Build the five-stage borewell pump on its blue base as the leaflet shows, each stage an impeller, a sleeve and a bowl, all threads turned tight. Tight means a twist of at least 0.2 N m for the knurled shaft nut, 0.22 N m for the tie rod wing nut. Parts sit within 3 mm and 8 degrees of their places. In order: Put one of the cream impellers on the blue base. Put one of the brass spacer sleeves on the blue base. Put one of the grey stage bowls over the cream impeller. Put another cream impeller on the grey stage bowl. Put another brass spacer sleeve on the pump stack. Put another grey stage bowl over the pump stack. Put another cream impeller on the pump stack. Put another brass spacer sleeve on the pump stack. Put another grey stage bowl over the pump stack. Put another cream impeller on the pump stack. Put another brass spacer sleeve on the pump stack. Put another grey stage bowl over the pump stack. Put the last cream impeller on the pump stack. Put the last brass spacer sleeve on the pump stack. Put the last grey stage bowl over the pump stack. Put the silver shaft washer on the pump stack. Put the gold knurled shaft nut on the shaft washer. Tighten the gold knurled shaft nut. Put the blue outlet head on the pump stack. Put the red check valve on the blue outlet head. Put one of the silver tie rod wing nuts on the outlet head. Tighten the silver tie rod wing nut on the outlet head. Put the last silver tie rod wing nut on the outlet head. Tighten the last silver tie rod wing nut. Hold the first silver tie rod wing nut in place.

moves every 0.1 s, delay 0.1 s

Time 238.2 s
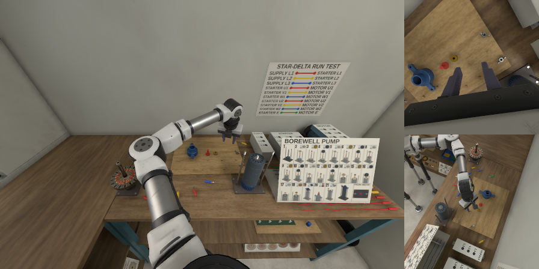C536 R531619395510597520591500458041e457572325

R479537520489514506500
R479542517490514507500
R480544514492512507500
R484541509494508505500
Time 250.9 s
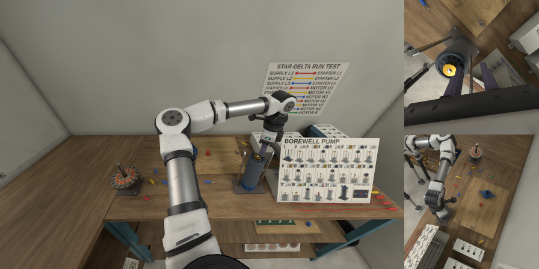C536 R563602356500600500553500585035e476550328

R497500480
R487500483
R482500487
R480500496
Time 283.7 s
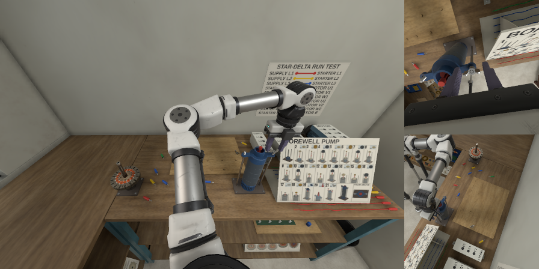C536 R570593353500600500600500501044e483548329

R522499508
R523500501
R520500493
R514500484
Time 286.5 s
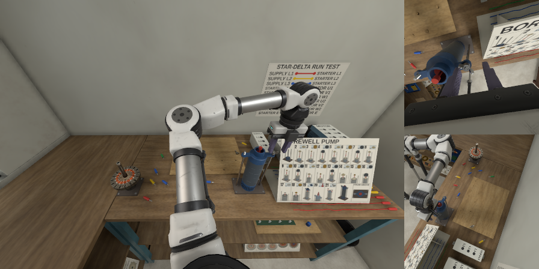C536 R571594350501600500600499501044e483548329

R515501514
R519500503
R519500493
R516500483
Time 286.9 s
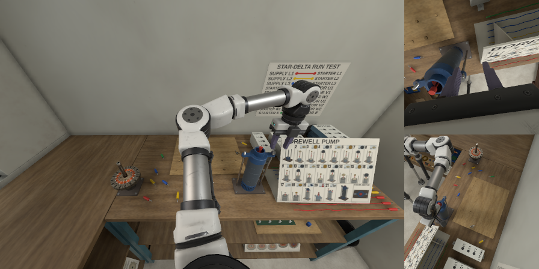C536 R577594355500600500600500501044e490549330

R509500477
R499500475
R491500478
R484500487
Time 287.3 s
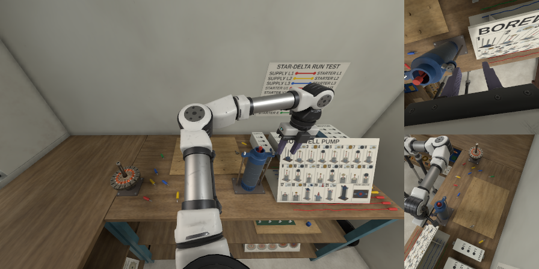C536 R579594346500600500600500500043e491547330

R481500497
R481500507
R484500515
R491500522
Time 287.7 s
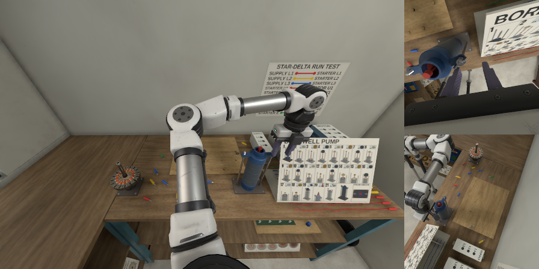C536 R572594346501600500600499500043e484547329

R500501525
R510501522
R516501514
R520500503
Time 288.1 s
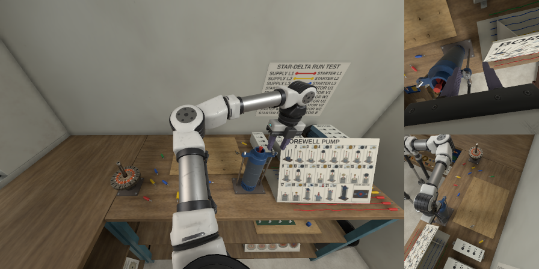C536 R573594354500600499600500501044e486548329

R519500493
R515500483
R508500477
R499500476
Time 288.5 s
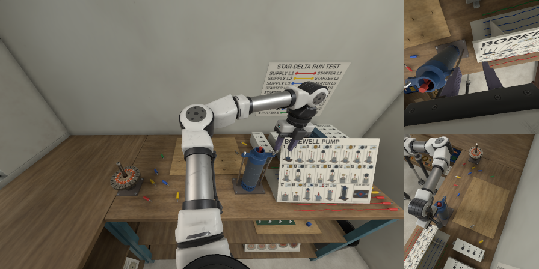C536 R580594351500600500600500500044e492548330

R491500479
R483500487e482501498
R480500496e482502498
R481501507e485504499
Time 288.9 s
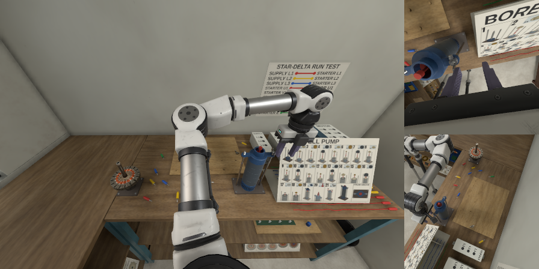C536 R575594344501600500600499500043e485547329

R485500516
R492500523
R501500525
R510501522
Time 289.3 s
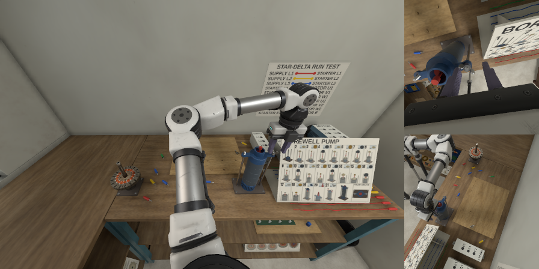C536 R572594352501600500600499501044e484549329

R516501513
R518500501
R516500494
R510500494
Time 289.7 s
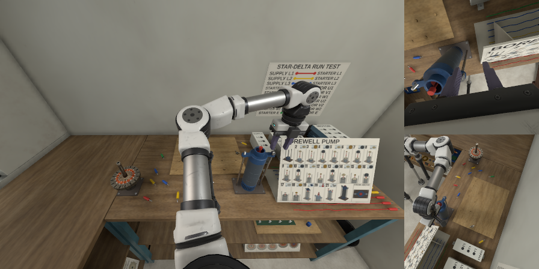C536 R577594354500600500600500501044e490549330

hold
hold
hold
R499488500
R496478503
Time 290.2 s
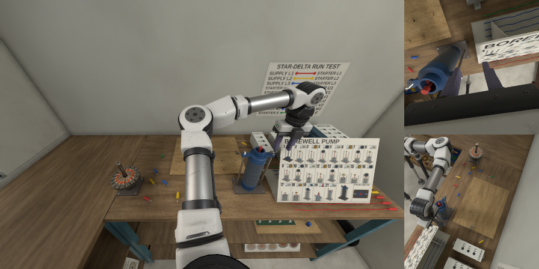C536 R578595353500600500600500500044e491549330

R487479511
R476493522
R469512531
R469526536500500501496
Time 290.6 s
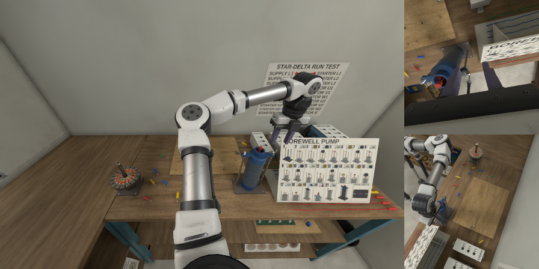C536 R574588358501600500600499500044e489546329

R472536538500499501500
R476540538500496500488
R481540536500490500500
R485538533500484500488
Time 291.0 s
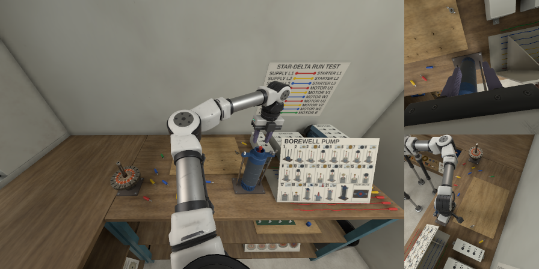C536 R562601372500600500600500503042e482553331

R489535529501481500500
R491534527501480500500
R492533527501480500500
R493534526500479500500
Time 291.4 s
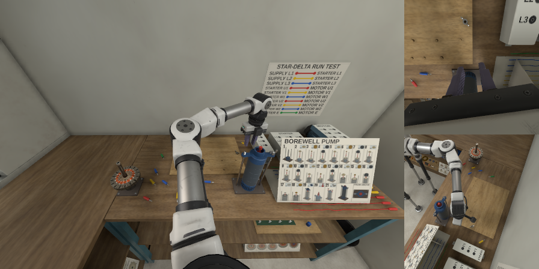C536 R557616384500600500596500526030e483561333

R494534526501479500500
R494534526501480500500
R494536526501480499500
R494537526501481499500
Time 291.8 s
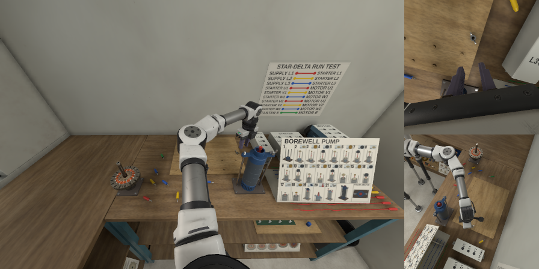C536 R555629395500600499585501553030e487568335

R494535523500486500500
R496529518500492500500
R498517511
R499506504501499500500
